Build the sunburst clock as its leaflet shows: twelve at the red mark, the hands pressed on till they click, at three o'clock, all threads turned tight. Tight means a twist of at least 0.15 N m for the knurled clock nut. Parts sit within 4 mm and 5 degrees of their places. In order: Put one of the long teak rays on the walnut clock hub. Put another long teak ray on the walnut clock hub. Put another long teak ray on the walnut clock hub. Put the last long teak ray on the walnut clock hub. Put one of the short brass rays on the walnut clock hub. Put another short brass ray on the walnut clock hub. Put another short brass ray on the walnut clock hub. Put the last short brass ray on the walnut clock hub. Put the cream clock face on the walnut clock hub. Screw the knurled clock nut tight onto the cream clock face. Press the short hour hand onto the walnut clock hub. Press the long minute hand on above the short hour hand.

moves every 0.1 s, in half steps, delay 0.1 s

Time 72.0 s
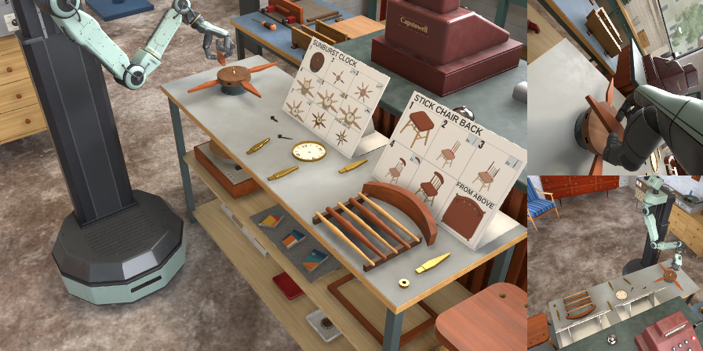C537 R445751787512593464596498529014t523533629i523578631m508554576r487552567e361741740

R471518595502470500500
R477522582502474500500
R480528566502480500500
R487532545502484500500
R493536527502490500500
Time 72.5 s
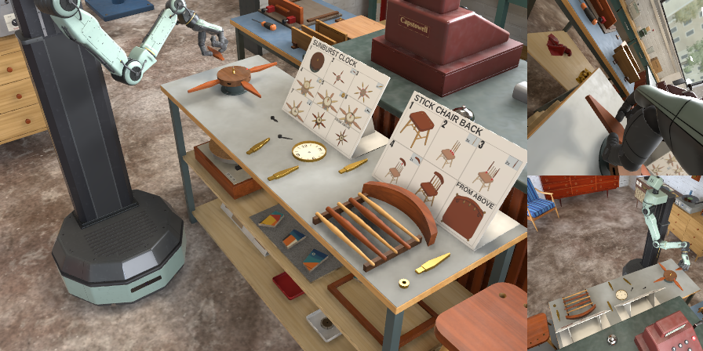C537 R439757807520592468587499549014t523533629i523578631m508554576r487552567e357740745

R497540512502494500500
R500542502t501513494i502488494
R502536496t501512495i502489495m500501499
R502528496t500507497i501493497
R500516498t500506497i501494497
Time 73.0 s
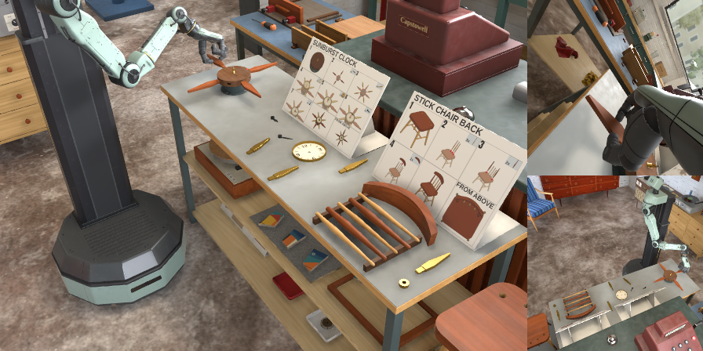C537 R439767808520593469586498551015t523533629i523579631m508554575r487552567e356742742

R500508498
hold
hold
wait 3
R500498498500500498500
R502498496
